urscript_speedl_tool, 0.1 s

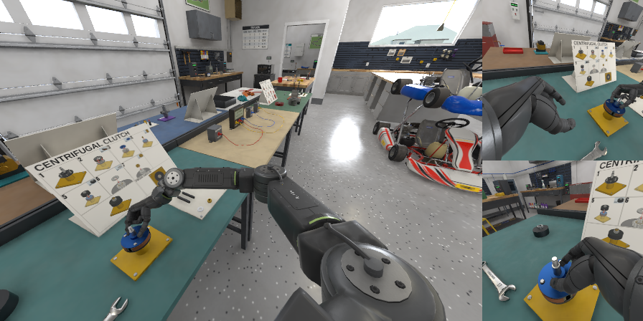R -323 450 291, -13 69 -71, -98 1 19, 14, tips 13 20 104, 13 55 106, 6 37 57, -8 34 51, -18 32 46. L -424 342 42, 41 67 62, 83 1 -55, 18, tips 13 -18 105, 12 -61 106, 5 -37 62, -8 -33 55, -18 -33 50. Base. Camera 544, 0 54 84, 100 0 0

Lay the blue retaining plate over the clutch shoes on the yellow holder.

speedl(in_tool([0.038, 0.001, -0.031, 0.00, 0.00, 0.00]), a=5) # right
rq_move(207) # right
set_thumb([0.000, -0.009, 0.001]) # right
set_index([-0.001, 0.011, 0.002]) # right
set_middle([0.000, 0.000, 0.000]) # right
set_ring([0.000, 0.000, 0.000]) # right
set_little([0.000, 0.000, 0.000]) # right
speedl(in_tool([0.000, 0.000, 0.000, 0.00, 0.00, 0.00]), a=5) # left
rq_move(198) # left
set_thumb([0.000, 0.000, 0.000]) # left
set_index([0.000, 0.000, 0.000]) # left
set_middle([0.000, 0.000, 0.000]) # left
set_ring([0.000, 0.000, 0.000]) # left
set_little([0.000, 0.000, 0.000]) # left
set_base([0.000, 0.000, 0.00])
